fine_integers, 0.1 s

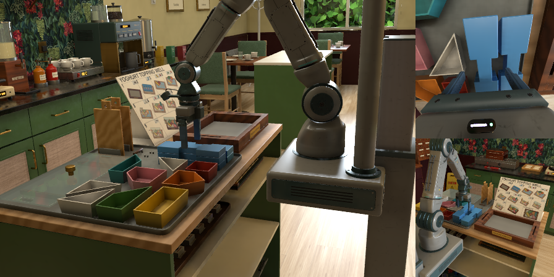R 464 67 89, 0 0 -100, 2 -100 0, 93. Base. Camera -136 1302 493, 38 -88 -28, -92 -39 -4
46420,6740,8936,-31380,-280,55,9299,0,0,0

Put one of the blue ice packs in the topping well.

46610,6747,7330,-31383,-266,-19,6867,-2,0,5
